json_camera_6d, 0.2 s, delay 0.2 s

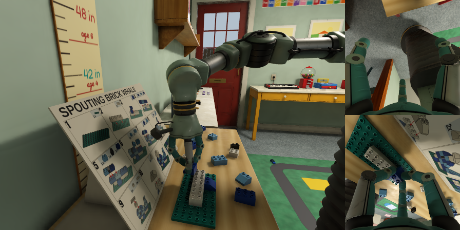R 41 138 515, 6 96 26, -8 -25 96, 20, tips 0 -24 146, 5 3 139, -20 12 146. L 328 -55 234, 0 96 27, -11 -27 96, 142, tips 0 82 147, 71 -41 147, -71 -41 147. Base. Camera 334, 0 -96 -27
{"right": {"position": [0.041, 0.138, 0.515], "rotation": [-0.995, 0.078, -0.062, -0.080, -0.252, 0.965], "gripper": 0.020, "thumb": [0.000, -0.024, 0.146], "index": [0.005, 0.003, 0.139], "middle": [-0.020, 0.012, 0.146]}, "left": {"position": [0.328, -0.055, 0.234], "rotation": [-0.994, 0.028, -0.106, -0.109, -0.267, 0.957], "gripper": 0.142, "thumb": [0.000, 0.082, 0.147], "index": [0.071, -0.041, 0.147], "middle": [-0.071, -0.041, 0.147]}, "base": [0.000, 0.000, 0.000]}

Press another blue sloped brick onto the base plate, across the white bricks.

{"right": {"position": [0.033, 0.148, 0.508], "rotation": [-0.991, 0.081, -0.108, -0.125, -0.246, 0.961], "gripper": 0.004, "thumb": [0.001, -0.010, 0.141], "index": [0.004, 0.003, 0.139], "middle": [-0.008, -0.007, 0.137]}, "left": {"position": [0.328, -0.055, 0.235], "rotation": [-0.994, 0.028, -0.106, -0.109, -0.266, 0.958], "gripper": 0.142, "thumb": [0.000, 0.082, 0.147], "index": [0.071, -0.041, 0.147], "middle": [-0.071, -0.041, 0.147]}, "base": [0.000, 0.000, 0.000]}
